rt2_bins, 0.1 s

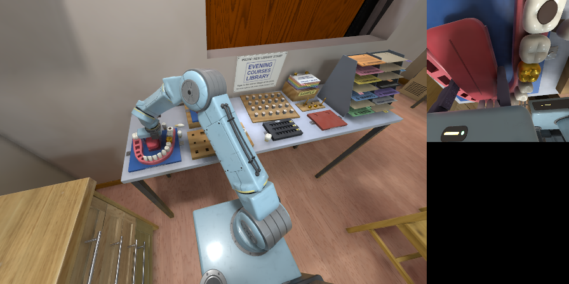R 545 319 968, 9 0 -100, 0 -100 0, 66. Base. Head -14 51. Camera 14 166 1534, 61 -16 -78, -25 -97 0

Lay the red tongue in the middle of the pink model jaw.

0 128 128 125 129 128 129 52 128 128 128 128 128
